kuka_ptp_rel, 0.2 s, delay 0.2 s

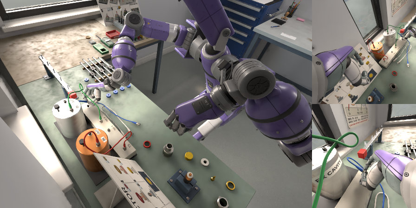R joints 139 29 -124 98 -138 70 -14, 682 -141 63, 58 29 -76, 44 -90 -1, 2, tips 18 34 106, 18 58 107, 6 45 62, -10 43 55. L joints 139 74 -62 110 95 -92 34, 475 289 317, -2 -14 -99, -99 14 0, 13, tips 17 -27 106, 17 -67 107, 7 -44 74, -10 -40 66. Torso joints 280. Base. Camera 713 503 720, -38 -57 -73, -88 45 11

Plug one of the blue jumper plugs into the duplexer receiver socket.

R: PTP_REL {A1 -0.81, A2 -0.91, A3 -0.02, A4 -1.28, A5 -0.39, A6 0.22, A7 0.55}
R: GRIP(0.5)
R: SET_index({index_x 0.2, index_y -1.6, index_z 0.9})
